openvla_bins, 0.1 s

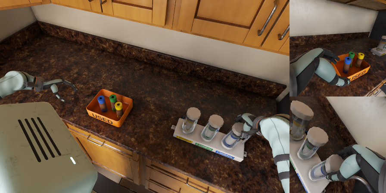R 384 132 684, -1 65 76, 10 -76 65, 50, tips 13 9 105, 19 71 105, 3 71 105. L -349 -8 788, 65 71 27, -50 67 -56, 56, tips 13 -5 104, 18 -74 105, 3 -73 105. Base. Camera 777, 1 -64 -77

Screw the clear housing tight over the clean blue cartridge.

128 128 128 128 149 151 111 128 124 129 128 131 128 128 130 128 128 128 128 128 128 128 177 128 128 128 128 128 128 128 128 128 128 128 128
